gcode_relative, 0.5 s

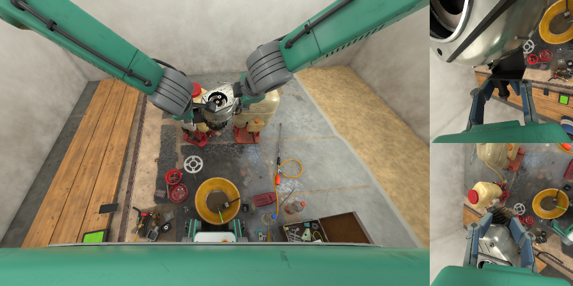R 522 -89 1046, 55 8 -83, -82 -13 -55, 36. L 491 94 1015, 55 3 -83, -82 -15 -55, 22. Base. Head 0 57. Camera 117 0 1405, 54 0 -84, 0 -100 0

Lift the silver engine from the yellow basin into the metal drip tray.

T1 G91 G1 X0.1 Y-2.0 Z-0.2 A0.1 B0.1 C0.0 S34.6
T2 G91 G1 X0.1 Y-1.9 Z0.2 A0.1 B0.1 C0.0 S0.1
M100 (base) -53.9 19.3 -0.1
